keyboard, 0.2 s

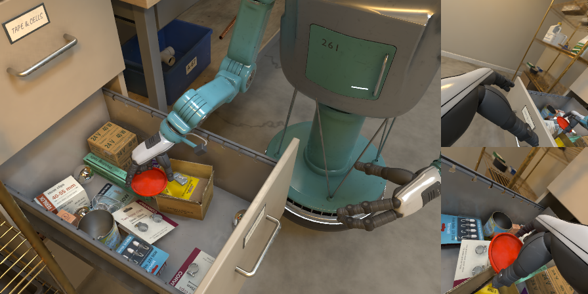R -177 743 582, -10 99 -10, -95 -12 -27, 63, tips 15 -6 125, 15 99 126, 6 45 63. L 236 544 405, -81 41 42, 46 -2 89, 96, tips 15 12 123, 21 -106 124, 4 -106 125. Camera 1335, 0 73 68, 100 0 0

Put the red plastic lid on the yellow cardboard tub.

R> a34 s25 e4 j2 x15
